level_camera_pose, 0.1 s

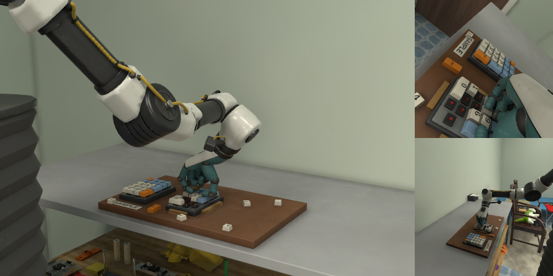R -26 441 1266, -4 100 3, -83 -5 56, 14, tips 17 27 106, 17 68 108, 7 43 74, -10 40 66, -22 39 60. Base. Camera 485, 0 22 97, 100 1 0
R494610567496600503417495556014t500500500i500500500m500500500r500500500l500500500 B500500500

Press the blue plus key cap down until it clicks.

R493608565495600503419494558015t500499502
